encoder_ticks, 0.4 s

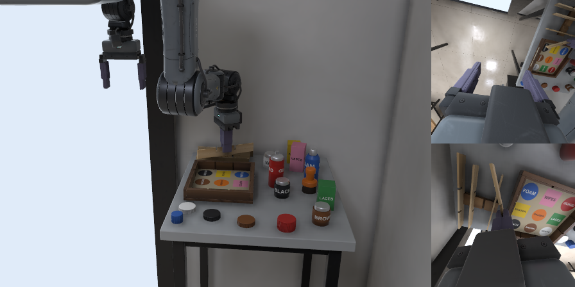R joints -4 -2 6 91 23 -86 34, 398 -306 75, 1 0 -100, -89 -45 0, 3. L joints 111 -8 -130 114 -43 4 -154, 320 -21 288, 0 0 -100, 0 -100 0, 94. Torso joints 653. Base. Camera -831 -408 555, 93 10 -35, 11 -99 0
2006,2027,2118,3080,2306,1068,2437,3,3314,1959,570,3342,1557,2097,292,94,653,0,0,2048

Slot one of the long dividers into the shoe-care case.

1915,2012,2177,3170,2150,1061,2228,0,3315,1958,570,3342,1556,2096,292,94,653,0,0,2048
